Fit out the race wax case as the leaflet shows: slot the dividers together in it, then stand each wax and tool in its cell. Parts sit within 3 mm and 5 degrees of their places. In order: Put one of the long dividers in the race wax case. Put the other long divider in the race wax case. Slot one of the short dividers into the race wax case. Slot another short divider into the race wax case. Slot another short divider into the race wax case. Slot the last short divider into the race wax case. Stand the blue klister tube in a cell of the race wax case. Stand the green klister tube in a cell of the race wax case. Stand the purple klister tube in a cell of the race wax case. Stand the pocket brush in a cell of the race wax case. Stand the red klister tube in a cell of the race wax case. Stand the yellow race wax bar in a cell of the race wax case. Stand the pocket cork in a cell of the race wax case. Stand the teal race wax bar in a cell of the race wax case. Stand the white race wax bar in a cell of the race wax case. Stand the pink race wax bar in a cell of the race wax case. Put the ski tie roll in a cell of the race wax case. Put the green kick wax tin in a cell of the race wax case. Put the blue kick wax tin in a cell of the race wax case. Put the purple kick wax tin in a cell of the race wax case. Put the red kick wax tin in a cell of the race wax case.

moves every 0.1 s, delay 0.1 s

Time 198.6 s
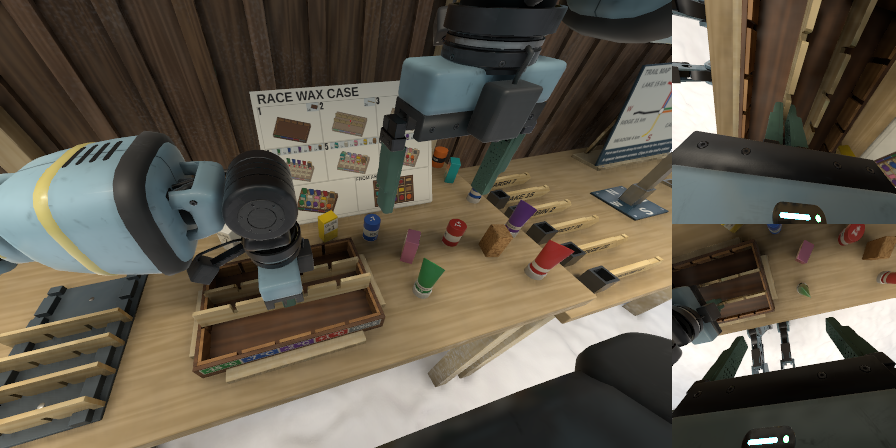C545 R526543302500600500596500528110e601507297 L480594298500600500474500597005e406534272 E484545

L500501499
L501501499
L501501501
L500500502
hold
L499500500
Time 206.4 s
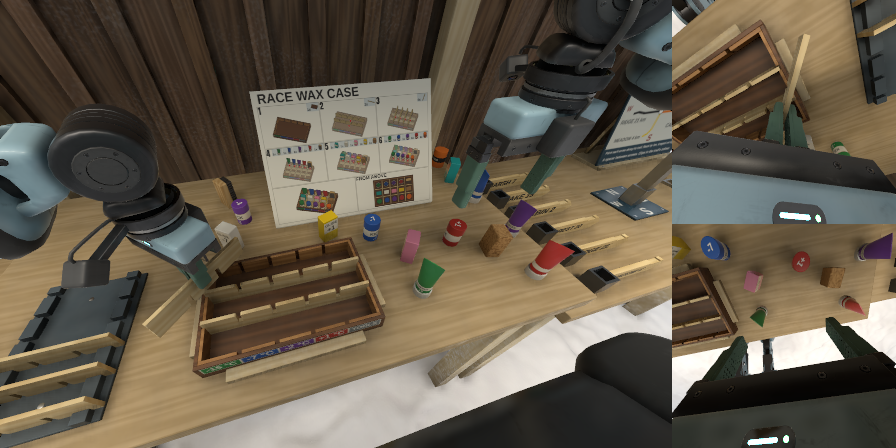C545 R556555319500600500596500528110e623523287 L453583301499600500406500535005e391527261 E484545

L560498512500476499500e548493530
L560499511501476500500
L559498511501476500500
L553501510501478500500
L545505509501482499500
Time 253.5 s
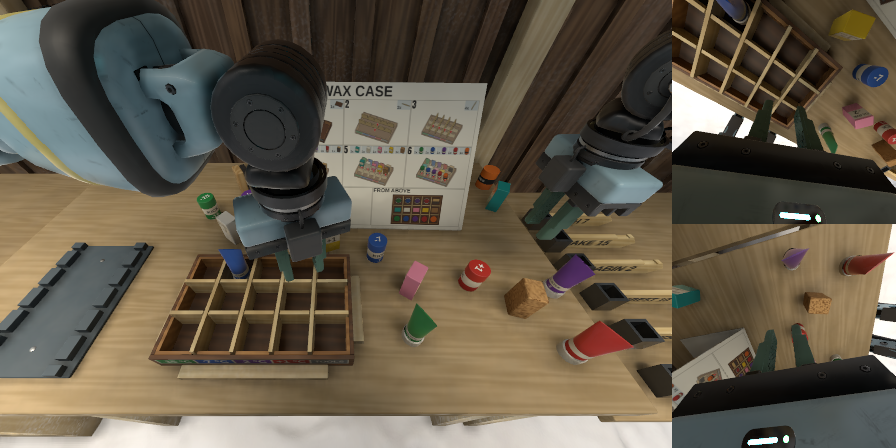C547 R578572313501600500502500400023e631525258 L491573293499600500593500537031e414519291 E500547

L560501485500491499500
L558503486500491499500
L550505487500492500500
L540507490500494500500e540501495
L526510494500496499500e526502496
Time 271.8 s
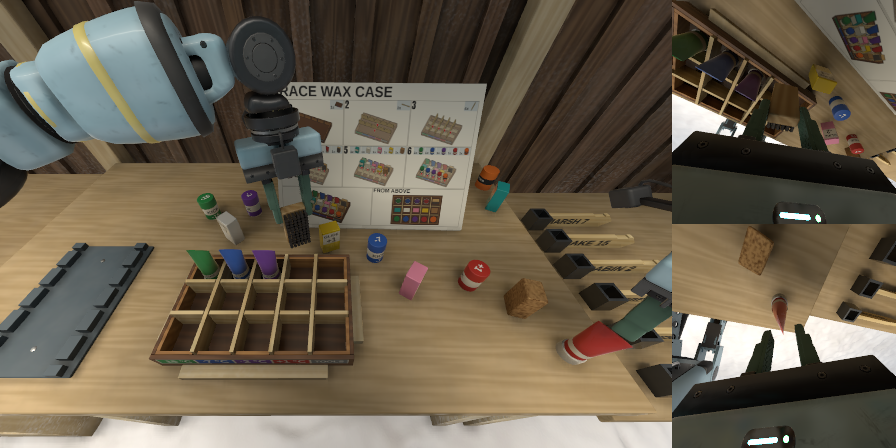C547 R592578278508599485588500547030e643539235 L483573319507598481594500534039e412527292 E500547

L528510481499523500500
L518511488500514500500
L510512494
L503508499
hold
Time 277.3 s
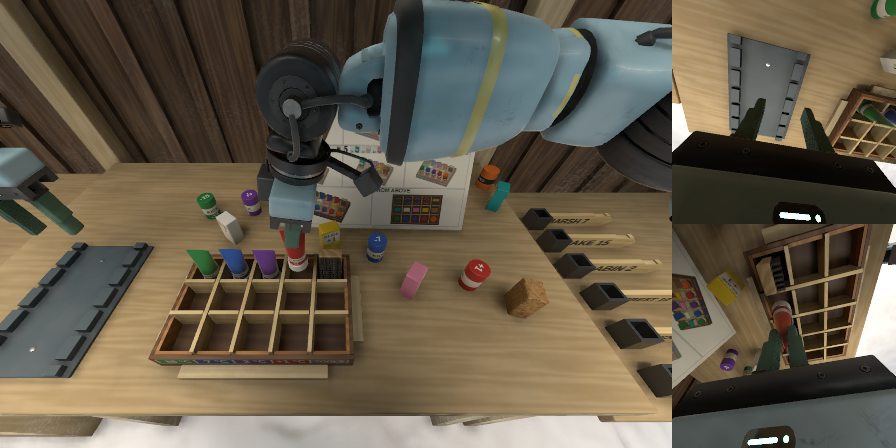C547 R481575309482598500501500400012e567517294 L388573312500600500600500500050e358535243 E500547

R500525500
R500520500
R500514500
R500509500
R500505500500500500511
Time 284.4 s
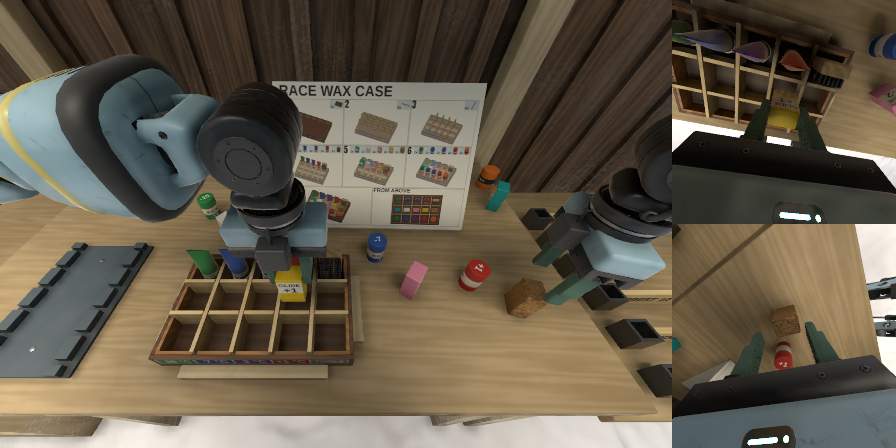C547 R579584297500600499472500404057e638530247 L482580295500600500600500500037e405529290 E500547

hold
R499508498501497500500 L500508501
R498516496501495500500 L501516501500500499500
R499520497 L501521501
R499520499 L500521501
R500515500 L500518500
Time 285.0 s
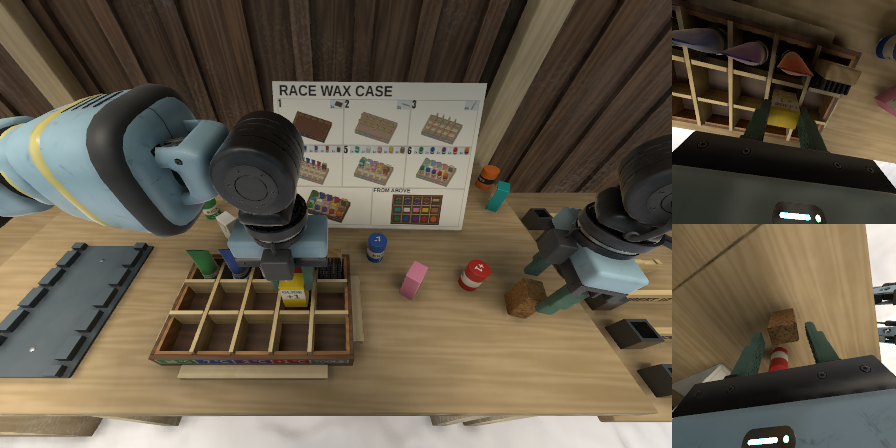C547 R579591296500600500476500403057e638532247 L483587296501600500600499500037e405533291 E500547

R500510500500499500479 L500512500e499503500
R500505500 L500507500
L500504500501500500511
L500502500
hold
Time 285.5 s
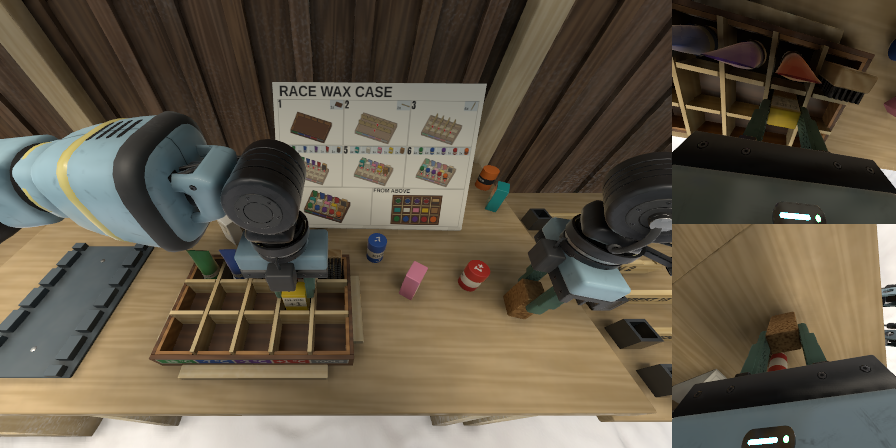C547 R579595296500600500477500403039e638534247 L483593296501600501600499500046e405536291 E500547

R500500500500500501496
hold
hold
hold
R500493500 L500489500
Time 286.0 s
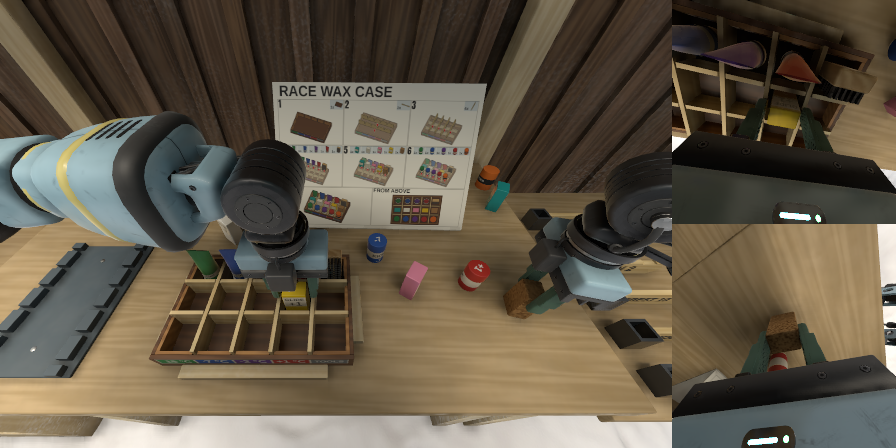C547 R579595296500600500477500403039e638534247 L483593296501600501600499500048e405536291 E500547

R500485500 L498478500
R500475500 L485474500
R500468500e499486498 L471475501
R499462500e498484499 L456481502499500500500
R499461500 L447487503
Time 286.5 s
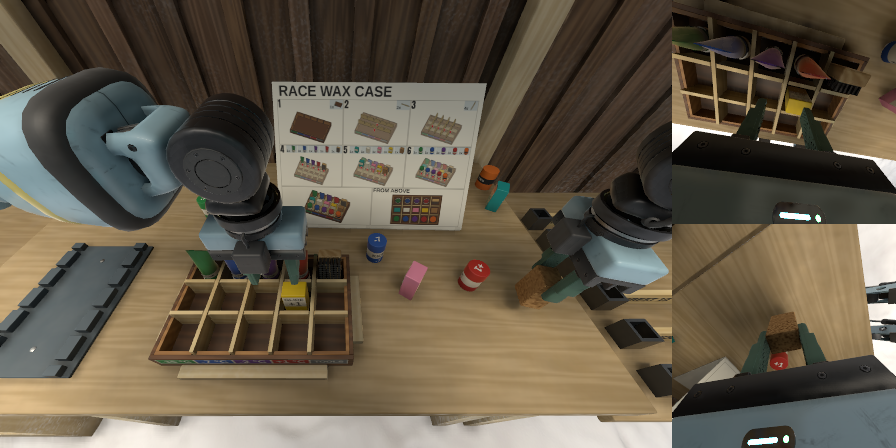C547 R579583296499600500477500403039e638530246 L474581296501600501600499500048e398531288 E500547

R500468500e499494501 L442492503e452500466
R500477500e498492501 L442495503e454501462
R500488499 L442495503e458504460
R500496500 L442495503e463505459
L443495503
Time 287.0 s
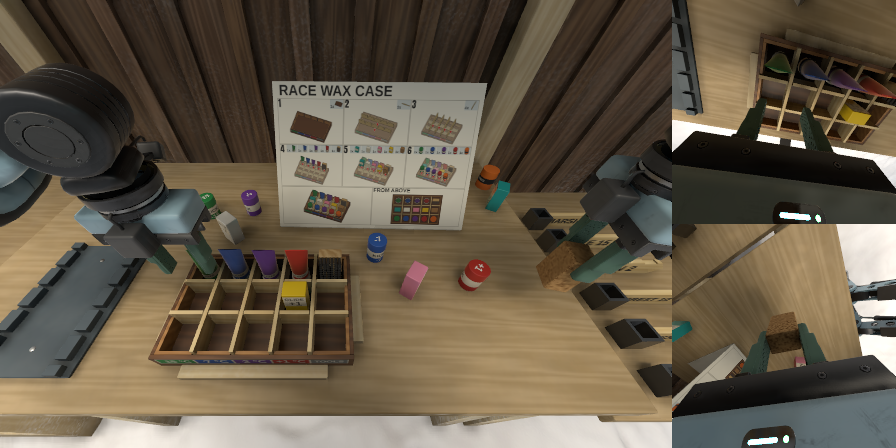C547 R579570296500600500477500403039e637525246 L442577298501600500600499500048e374532269 E500547

L443495504
R500500500 L442495504
L442495503
L445495503
L448496503
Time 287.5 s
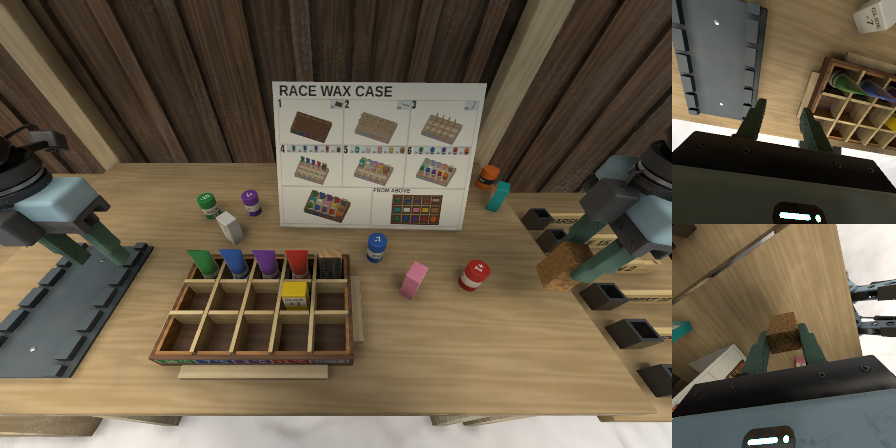C547 R579570296500600500477500403039e637525246 L410574300501600500600499500048e359536246 E500547

L455497503
L464497502
L474497501
L482498501500500500500
L491499501
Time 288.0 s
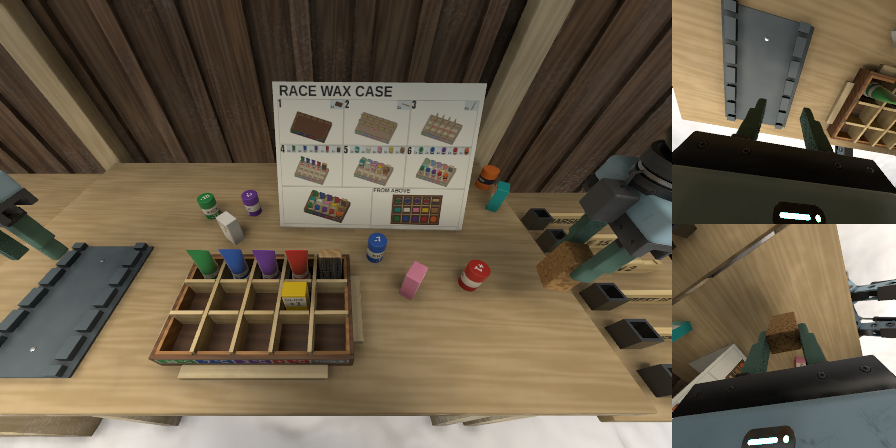C547 R579570296500600500477500403039e637525246 L389573301500600500600500500048e355538234 E500547

hold
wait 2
B500502500
B501507500
B503514500
B505521500
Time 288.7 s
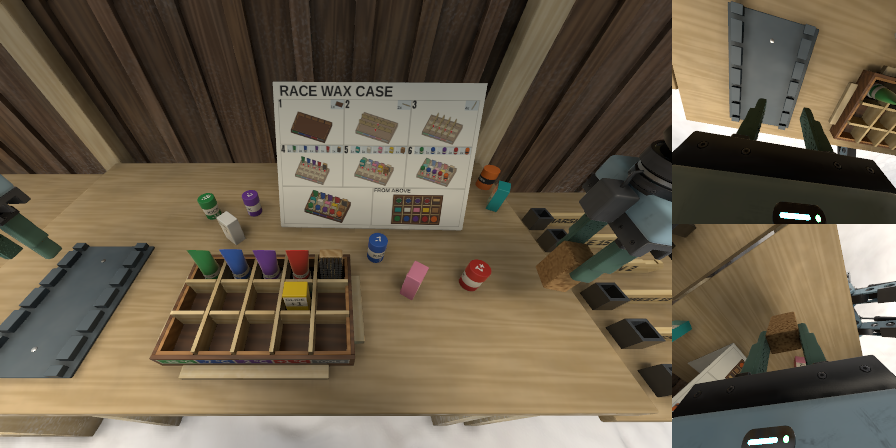C547 R578570296499600500477500403039e637525246 L388572301500600500600500500048e354538234 E500547

L498502501 B506527500
B506531500
B506533501
B506533501
B506530500
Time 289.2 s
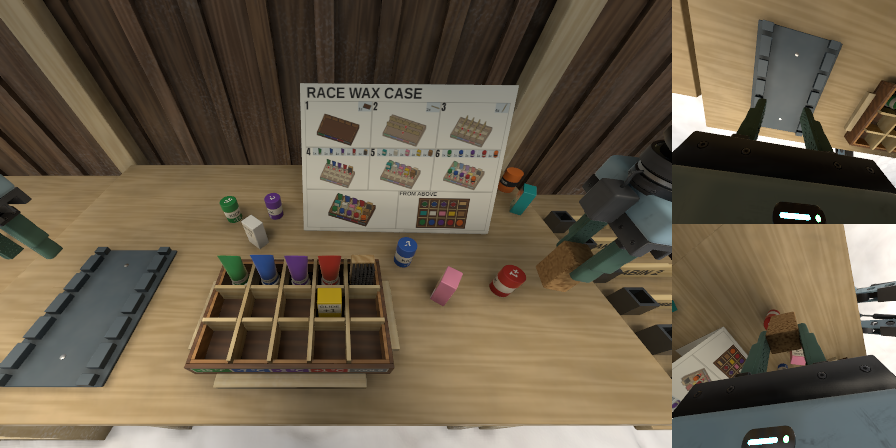C547 R579570296500600500477500403039e637525246 L389573301500600500600500500048e355538234 E500547

B505526500
B504521500
B503514500
B502506500
L502499500
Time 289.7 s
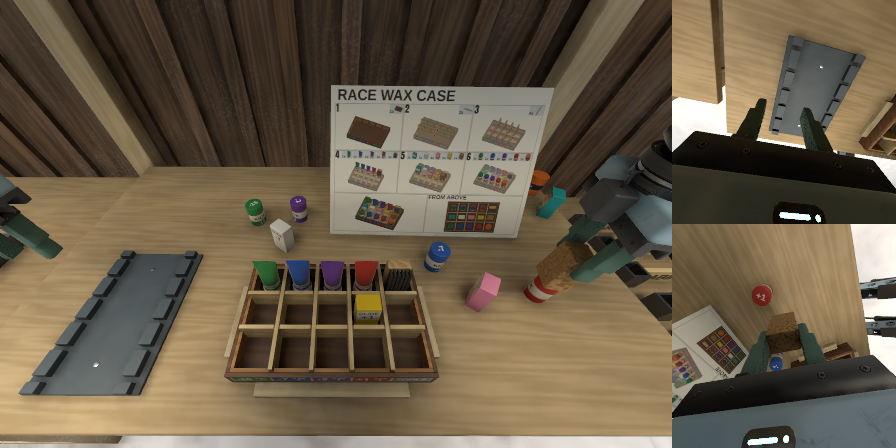C547 R579570296500600500477500403039e638525246 L389573301500600500600500500048e355538234 E500547

hold
hold
hold
hold
hold
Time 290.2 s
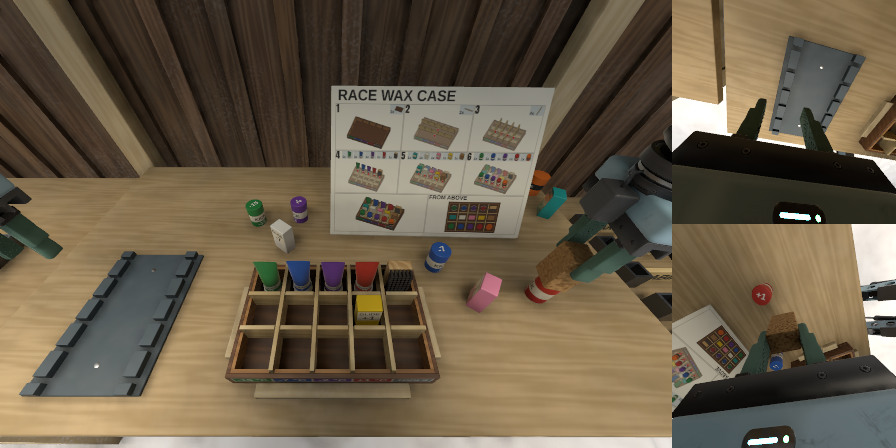C547 R579570296500600500477500403039e637525246 L389573301500600500600500500048e355538234 E500547

R487501499500509500500
R473502497500519500500
R463503496500526500500
R459504496500530501500
R457504495500531501500
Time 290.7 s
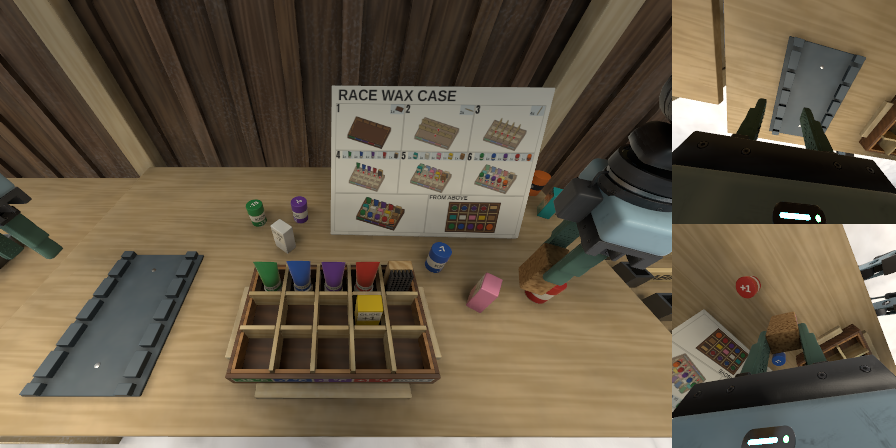C547 R569571295500600500454500411039e633522253 L389573301500600500600500500048e355538234 E500547

R457504495500531500500
R456504495500532500500
R456505495501532501500
R457505495501531501500
R458506496500531501500
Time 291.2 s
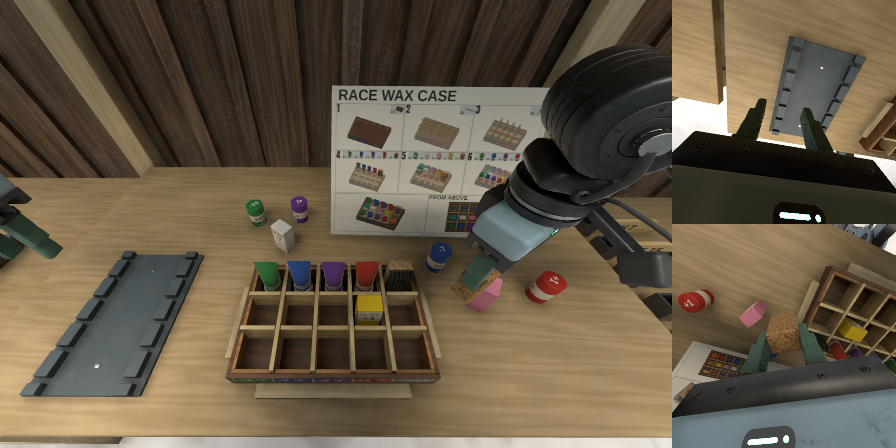C547 R545573292500600500413501452039e619514269 L389573301500600500600500500048e355538234 E500547

R461508496500530501500
R467511496500526500500
R478512497500516500500
R488511499500507501500
R496507500
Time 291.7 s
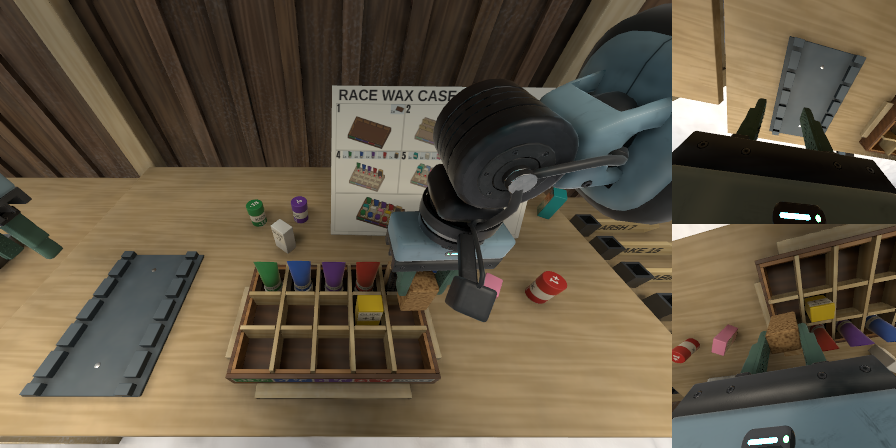C547 R527578289501600500400501497039e602509280 L389573301500600500600500500048e355538234 E500547

hold
hold
R500500500
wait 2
R500508500
R500517499499500500500
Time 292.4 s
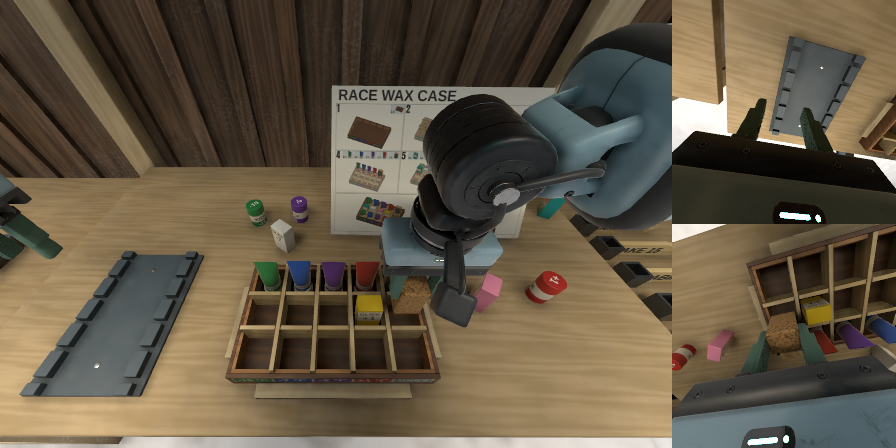C547 R525580289500600500400500499039e601510281 L389573301500600500600500500048e355538234 E500547

R500523499
R500524500e496507505
R500520500e496506504
R499513500
R500508500
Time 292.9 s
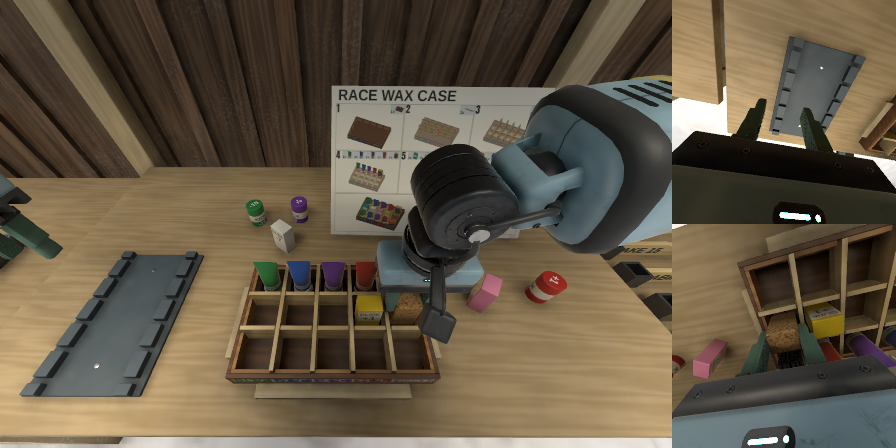C547 R525591289500600499400500499039e599515284 L389572301500600500600500500048e355538234 E500547

R500504500500500500510
R500502500500500500508
hold
hold
hold
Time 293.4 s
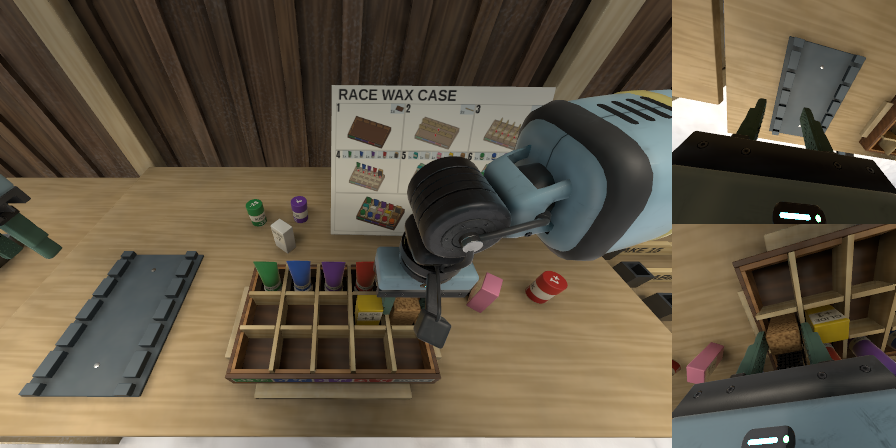C547 R525593289500600500400500499047e599516285 L389572301500600500600500500048e355538234 E500547

hold
R500499501
R500498502
R500498501
R500498500
R500498500
hold
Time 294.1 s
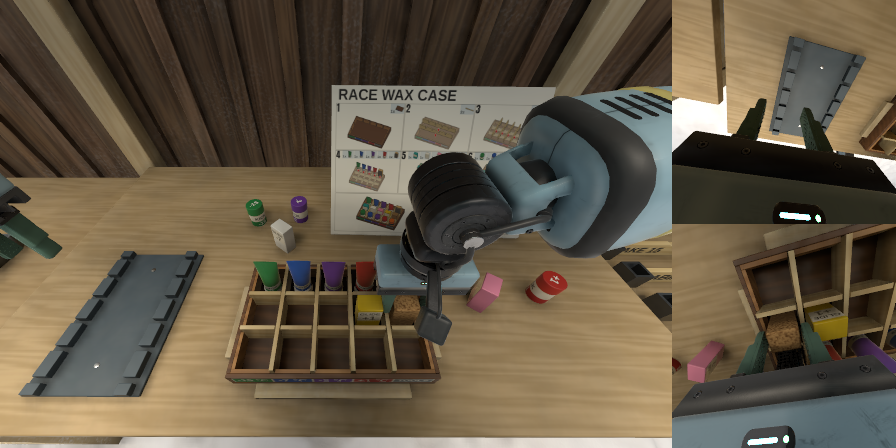C547 R525592290500600500400500499047e599516284 L389572301500600500600500500048e355538234 E500547

hold
R500500500500500500490
hold
hold
R500500500500500500496
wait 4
R500499500
R500498500
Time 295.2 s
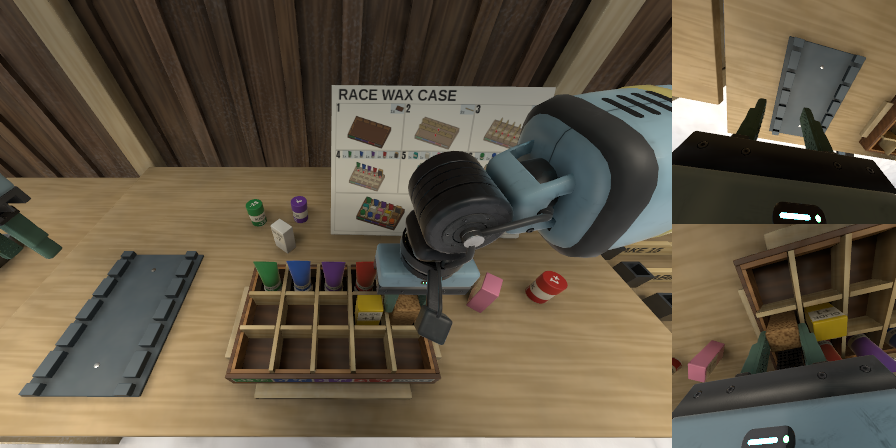C547 R525592290500600500400500499039e599516284 L389572301500600500600500500048e355538234 E500547

R500498499
R500499498
R500502498
R500504499499500500510
R500503500499500500508
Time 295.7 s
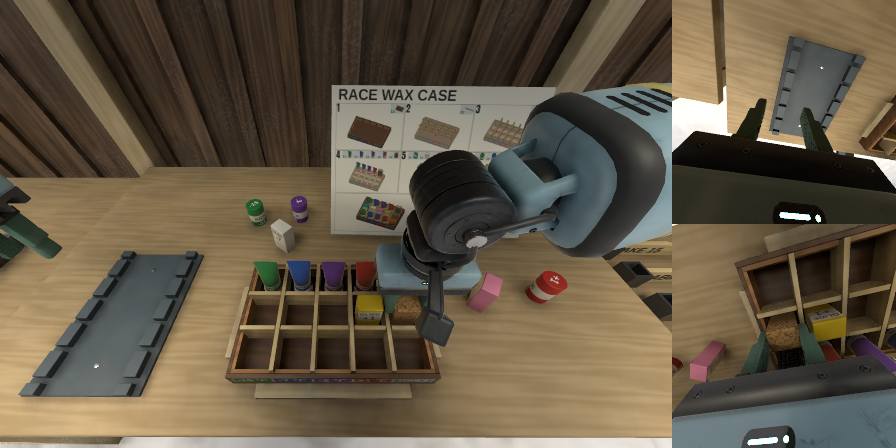C547 R525592289500600500400500499039e599515284 L389572301500600500600500500048e355538234 E500547

hold
hold
hold
hold
R500489500
R502478501
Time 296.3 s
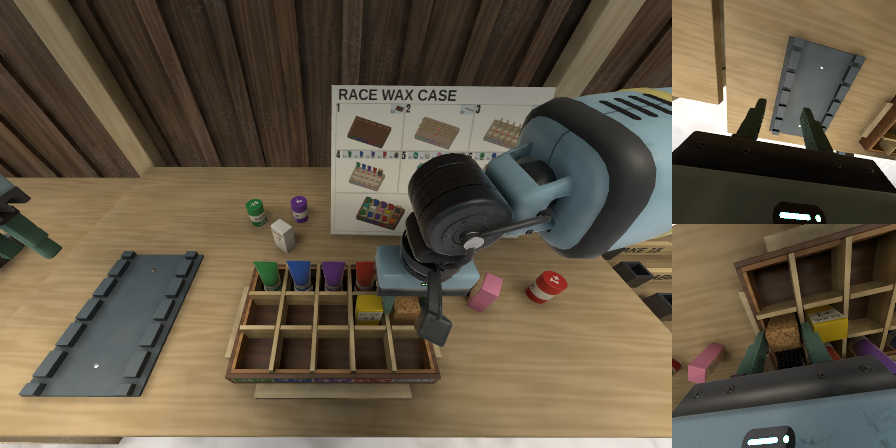C547 R525591289500600499400500499047e599515284 L389572301500600500600500500048e355538234 E500547

R513473508501502500500
R525473517502504500496
R539479526502506500500e532496476
R549487532502507499500
R553492535502508499500
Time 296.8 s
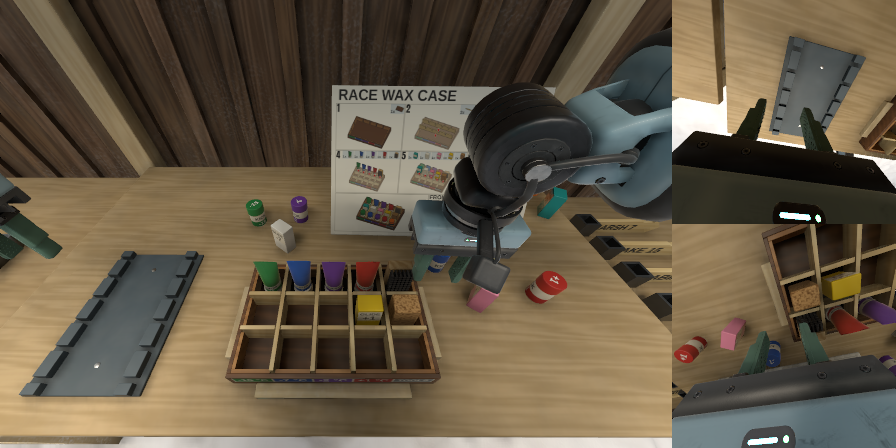C547 R538579298500600502400500506043e609512277 L389572301500600500600500500048e355538234 E500547

R554494536503508499500
R554494536503508499500
R554494535503508499500e519507481
R553494535503508499500e514505485
R553493536503508499500e510505489
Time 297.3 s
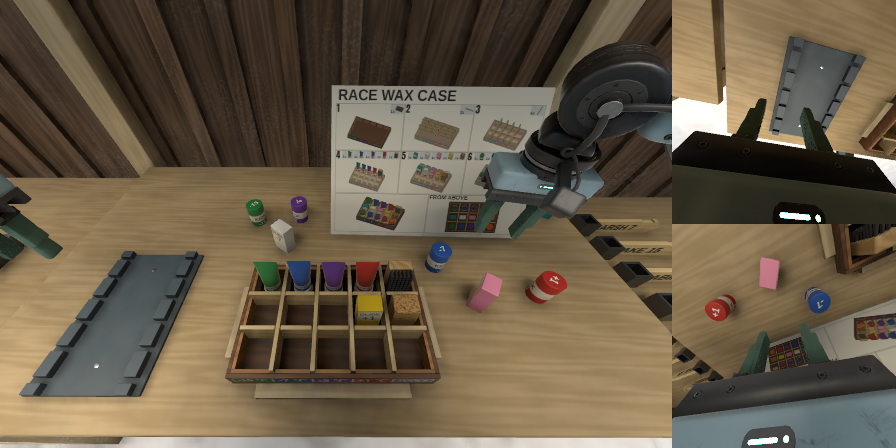C547 R570575319501600507403500522043e626518263 L389572301500600500600500500048e355538234 E500547

R553494536503508499500e507505493
R553494536503508498500e504504496
R553493536503508498500e500504502
R553494536503507499500e497502505
R553494536503507499500
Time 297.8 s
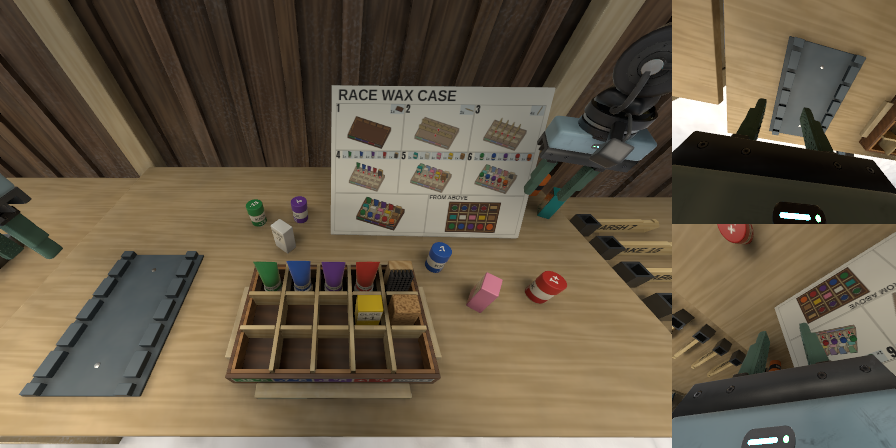C547 R596572337504599511406500535043e627520261 L389573301500600500600500500048e355538234 E500547

R552495536503508498500
R551499535503508498500
R547507533503507498500
R534519524503505498500
R518528515502503499500
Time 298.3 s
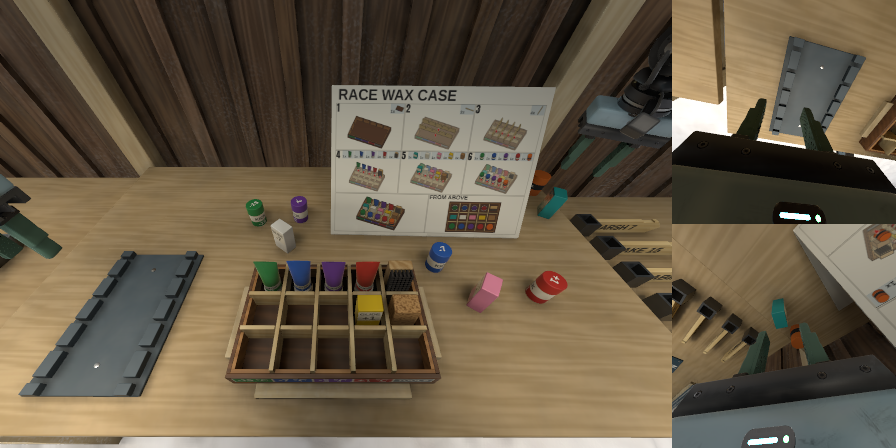C547 R624573355508599514412500548043e622522269 L389572301500600500600500500048e355538234 E500547

R507527507
R501520503
R500511501
hold
hold
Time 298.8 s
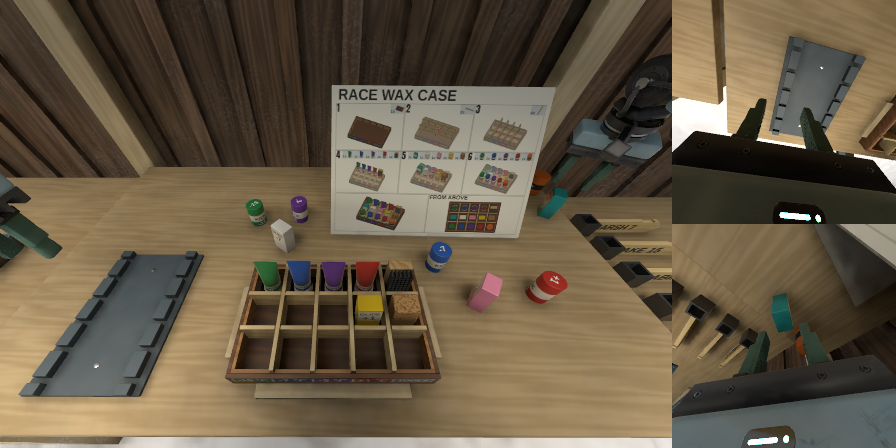C547 R627583358508599515413500549043e620528272 L389572301500600500600500500048e355538234 E500547

hold
hold
R499508499500499499500
R498516499500498499500
R498520499
R499519500e500504501
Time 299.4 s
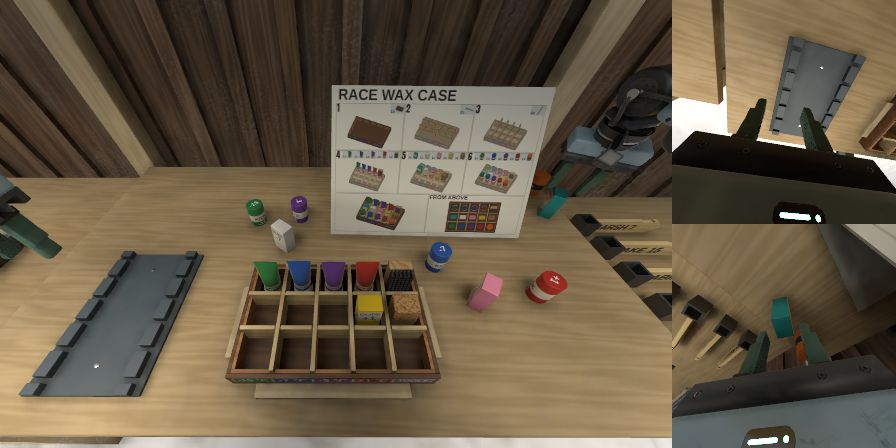C547 R626588357509598515412501548043e621529272 L389572301500600500600500500048e355538234 E500547

R500515500
R500510500
R500506500
hold
hold
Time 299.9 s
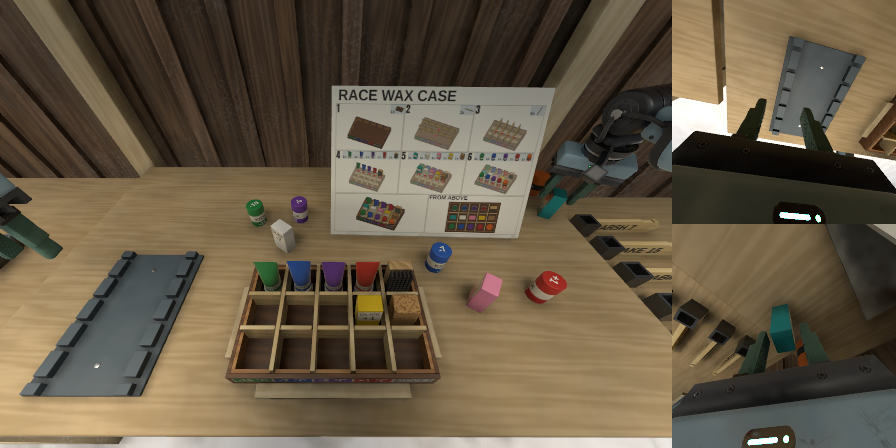C547 R626594357509598515412501548043e621532272 L389573301500600500600500500048e355538234 E500547

R500499500500500500480
hold
R500500500
hold
R500500500500500500496
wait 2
R500494500
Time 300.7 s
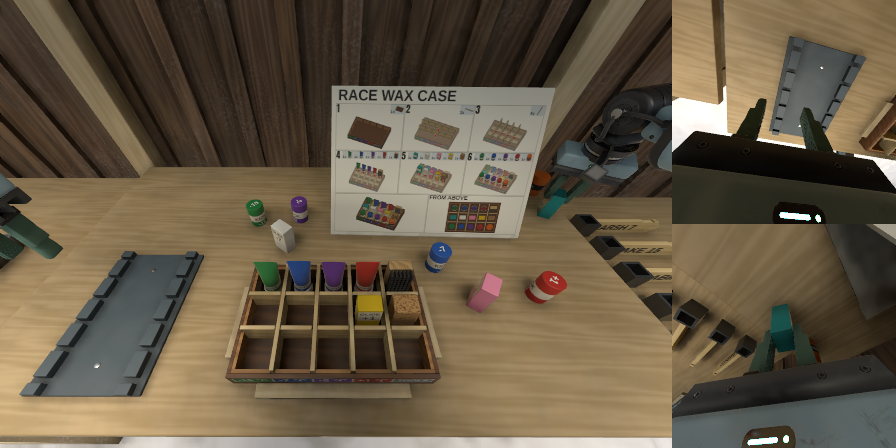C547 R626594357509598515412501548025e621531272 L389573301500600500600500500048e355538234 E500547

R500486500
R499472499500499500500
R498460499500497500500
R494448497500491500500
R487442495500484500500
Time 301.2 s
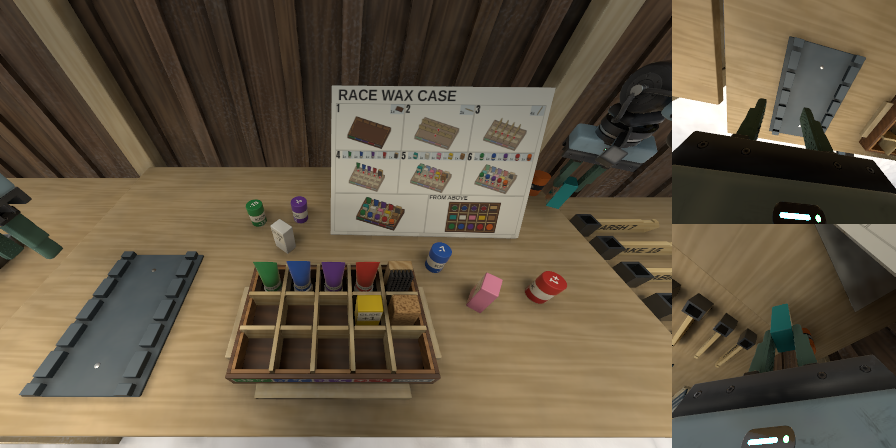C547 R626583357509598516411500546025e621527271 L389573301500600500600500500048e355538234 E500547

R474446489500480500500
R461457484500480500500
R452474480500480500500e506486487
R445489477499479501500e506490488
R441498475499479501500
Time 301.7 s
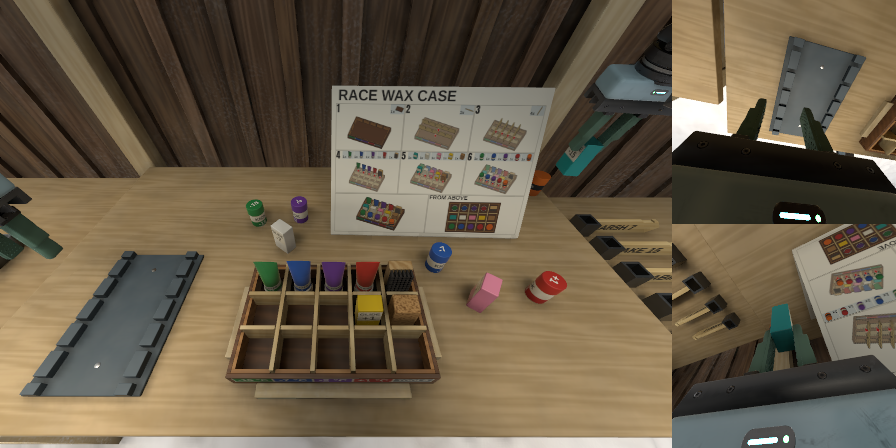C547 R610558350503598518401501513025e623517266 L389573301500600500600500500048e355538234 E500547

R440502475500480501500
R440504475500480500500
R440504475500480500500
R439504475499479501500e492495507
R440505475499479501500e489492509
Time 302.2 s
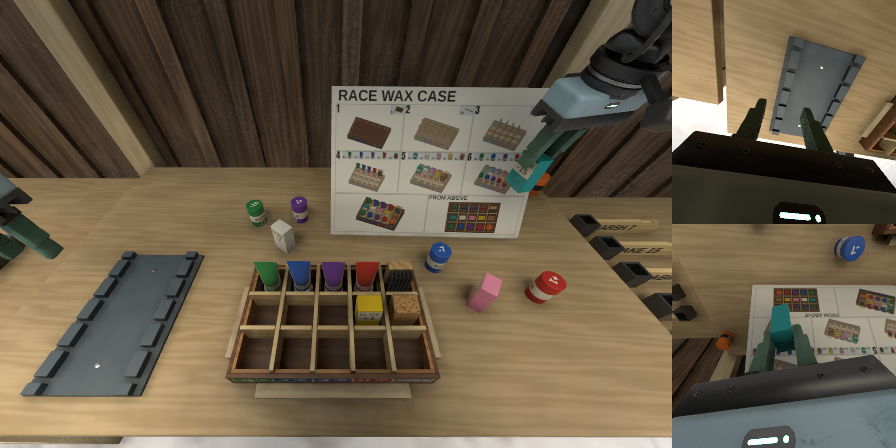C547 R578558337496598518403501474025e624516264 L389573301500600500600500500048e355538234 E500547

R440504475500480501500e485491512
R440503474500480501500
R440503474499479500500
R440503475500479500500
R440504475500480501500e471492520
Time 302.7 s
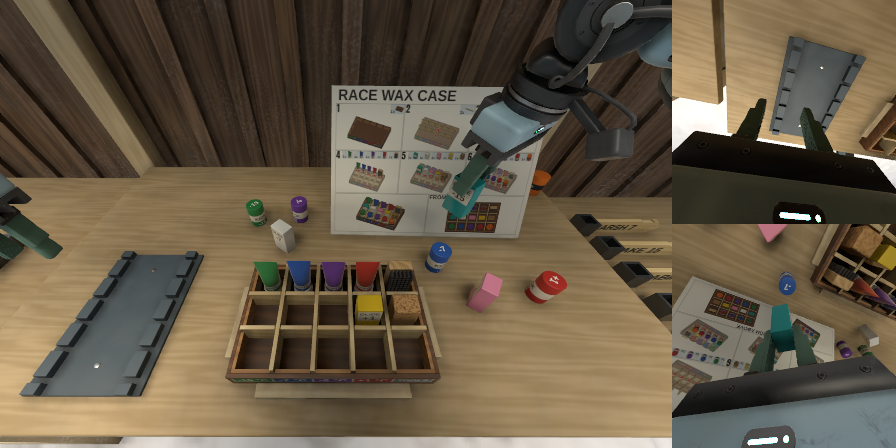C547 R545560322490598515421501439025e615511271 L389573301500600500600500500048e355538234 E500547

R441503474500480501500e467491520
R441502474500479500500e463491520
R441503474499479500500
R441503474499480500500
R441503475500480501500
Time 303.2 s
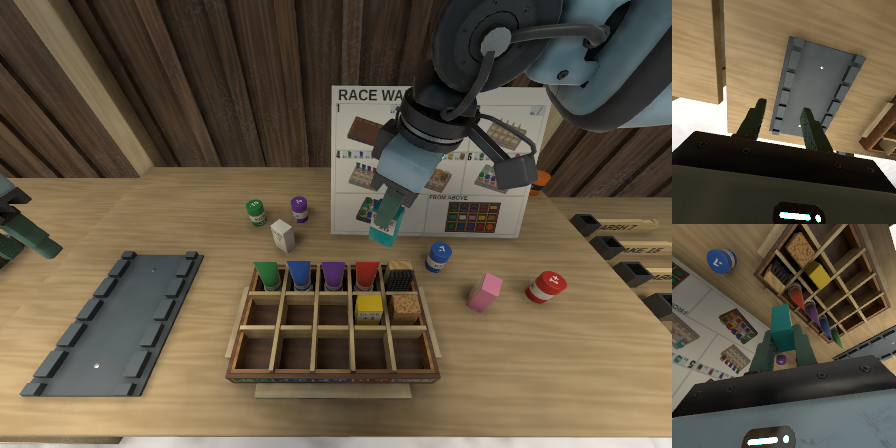C547 R510562306485598508454500411025e590507285 L389573301500600500600500500048e355538234 E500547

R441503474500480501500e451497514
R442504474500480501500
R444510475500480500500
R448517477500481500500
R461524483500486501500
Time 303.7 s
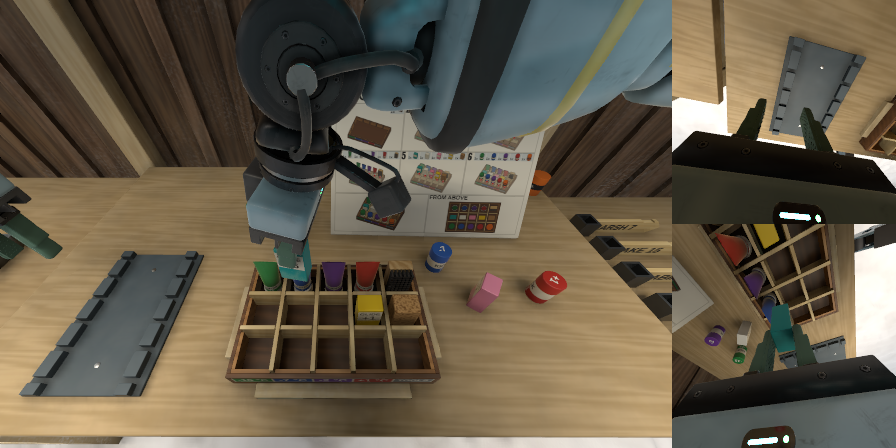C547 R481564294483598503486500401025e568507290 L389572301500600500600500500048e355538234 E500547

R476529489500491501500
R489527495
R496521499
R500512500e499500500
Re500497499
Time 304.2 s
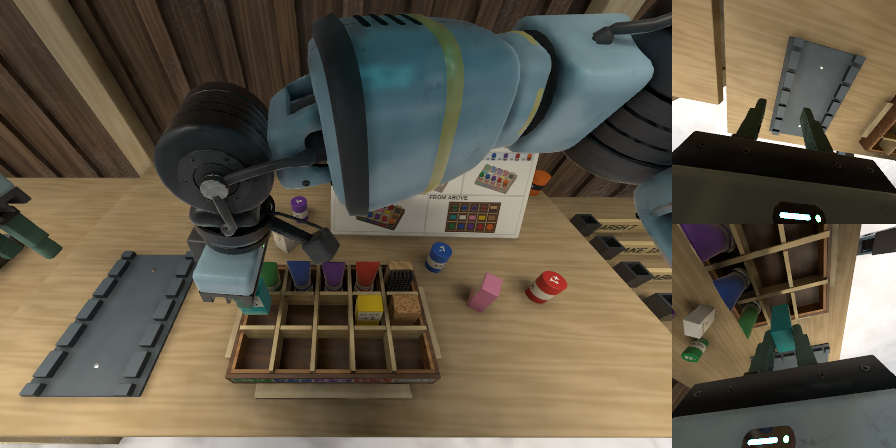C547 R469578288482598500501500400025e555515293 L389572301500600500600500500048e355538234 E500547

hold
R500499501
hold
hold
hold
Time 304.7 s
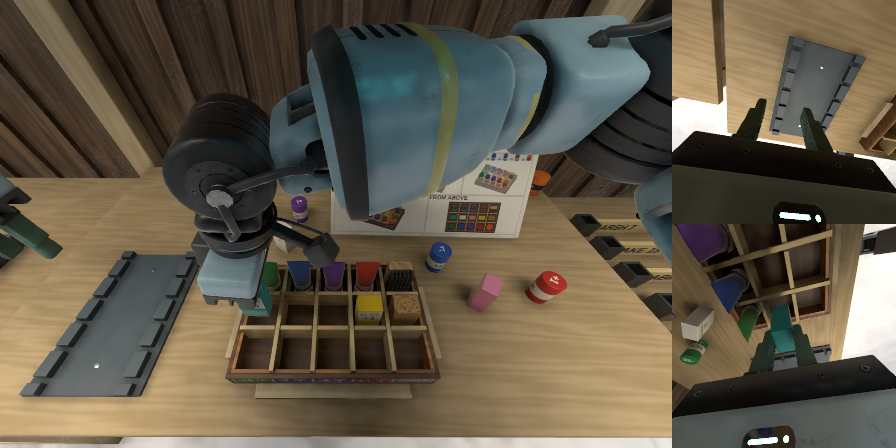C547 R469579288482598500501500400025e555514293 L389573301500600500600500500048e355538234 E500547

R501505502
R501511504500501499500
R501520504
R500525501
R500523500
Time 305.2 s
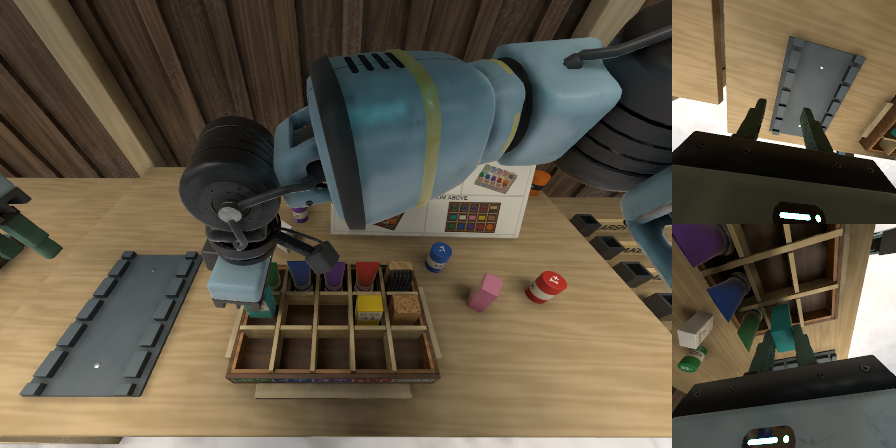C547 R469585289483599500500500400025e554516294 L389573301500600500600500500048e355538234 E500547

R500516500
R500510500
R499505500500500500511
R500502500
hold
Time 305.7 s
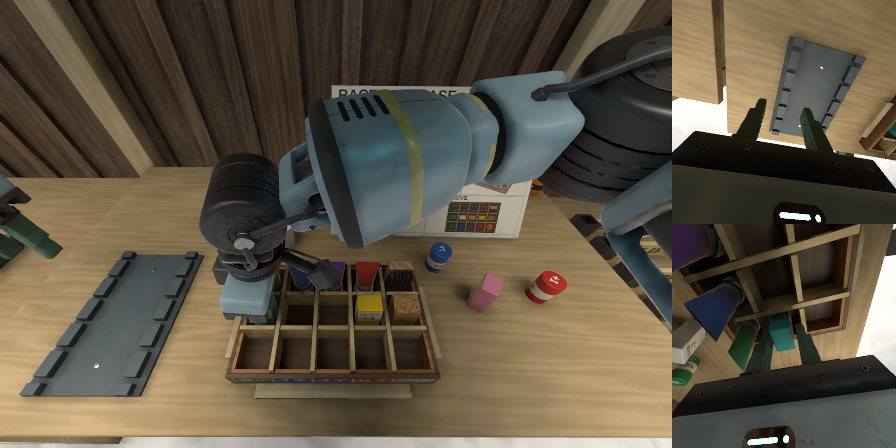C547 R469592289483598500500500400036e554521295 L389573301500600500600500500048e355538234 E500547

hold
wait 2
R500489500 L512501504500496500495
R502478500500499500500 L525502509500492500500
R511468501500495500500 L538503514500488500500
R523465502500491498507 L547504517500485500500
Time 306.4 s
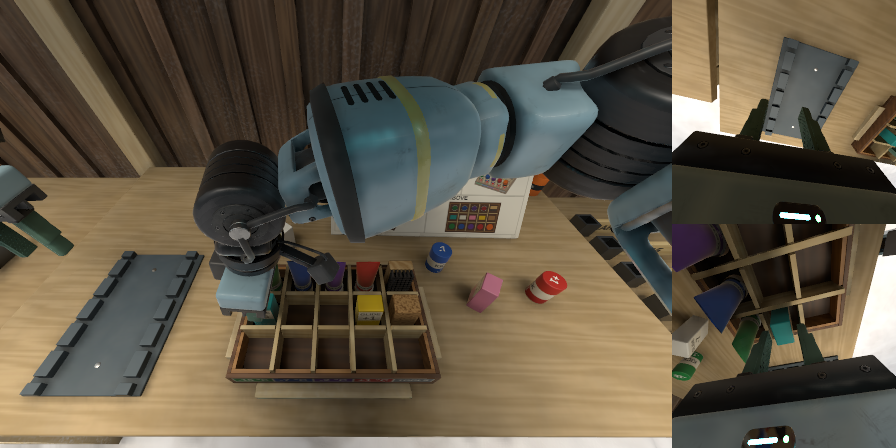C547 R469587289483598500501500400036e555519294 L394573303500600500600500506043e356538238 E500547

R541472504500487497500 L553504519500483501500
R555484505501484497500e549493495 L554504519500482501500e523494543
R562493506501482497500 L554505520500482500500e526493542
R563498506501482496500 L554504520500483500500
R563501506501482496500 L553504519500483500500
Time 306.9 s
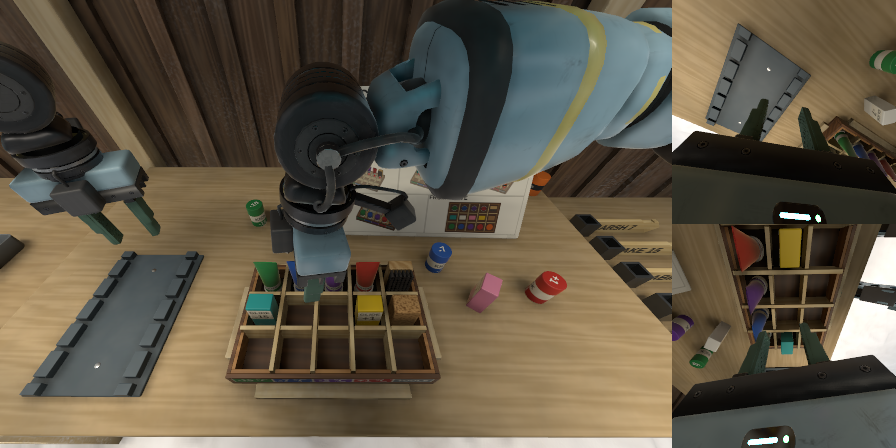C547 R492575292487599498526501403043e576514292 L422576313500600500593500536043e367536260 E500547

R563501507501482496500 L553504519500482500500
R563500507501482496500e552508479 L554505519500482500500e538496536
R563500506501482497500e550508474 L554505519501483500500e541495532
R563500506501483497500e548510471 L551505518501483500500e540498528
R563501507502483496500e545511468 L547506517500484500500e542500524
